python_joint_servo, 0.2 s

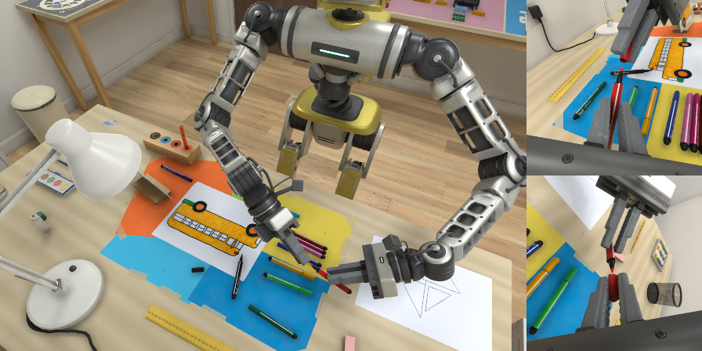R joints 51 11 -54 81 -113 56 -104, 525 101 149, 24 76 -61, 37 51 78, 11. L joints 33 52 -47 87 -53 41 -100, 516 175 112, 41 -84 -36, -89 -29 -34, 11. Torso joints 380. Base. Camera 840 168 777, -59 -29 -75, -44 90 -1
right.servo_j([0.886, 0.200, -0.938, 1.412, -1.971, 0.981, -1.820])
right.gripper.move(0.011)
left.servo_j([0.570, 0.915, -0.818, 1.516, -0.926, 0.713, -1.745])
left.gripper.move(0.011)
torso.move(0.380)
base.move(0.000, 0.000, 0.000)

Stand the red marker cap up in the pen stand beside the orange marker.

right.gripper.move(0.000)
left.servo_j([0.573, 0.915, -0.821, 1.520, -0.929, 0.710, -1.739])
left.gripper.move(0.000)
